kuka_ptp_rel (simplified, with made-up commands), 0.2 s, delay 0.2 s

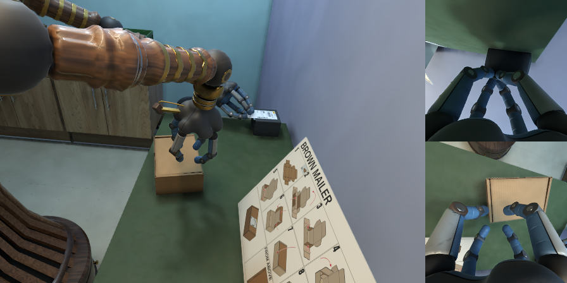R joints 34 90 -106 84 108 -72 -2, 720 -128 964, -17 20 -96, 70 72 3, 52, tips 0 -36 179, 35 0 179, 0 35 179, -36 0 179. L joints 35 64 -94 37 -21 33 51, 1006 267 879, 69 -61 -39, 9 61 -79, 3, tips 0 12 180, 20 0 179, 0 -10 181, -15 -3 182. Torso joints 391. Base. Camera 667 -807 1453, 15 82 -55, 99 -13 6

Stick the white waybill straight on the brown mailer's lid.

R: GRIP(51.9)
L: PTP_REL {A1 -0.02, A2 0.00, A3 0.02, A4 -0.05, A5 0.01, A6 0.03, A7 -0.01}
L: GRIP(0.0)
L: SET_thumb({thumb_x 0.0, thumb_y -2.8, thumb_z -1.8})
L: SET_index({index_x -3.0, index_y -0.3, index_z -2.0})
L: SET_middle({middle_x -0.3, middle_y 3.7, middle_z -3.0})
L: SET_ring({ring_x 4.0, ring_y -0.2, ring_z -3.0})
